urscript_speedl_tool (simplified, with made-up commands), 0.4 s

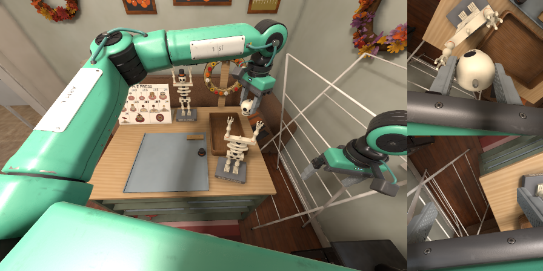R 379 403 188, 0 100 0, -98 0 19, 110. L 162 294 419, 0 100 1, -44 -1 90, 48. Base. Head 11 47. Camera 747, 0 73 68, 100 0 0

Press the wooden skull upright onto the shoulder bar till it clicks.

right: speedl(in_tool([0.000, 0.000, 0.000, 0.00, 0.00, 0.00]), a=5)
right: rq_move(0)
left: speedl(in_tool([0.000, -0.002, 0.162, -0.01, 0.00, 0.01]), a=5)
left: rq_move(165)
set_base([0.000, 0.000, 0.000])
set_head([0.00, 0.00])
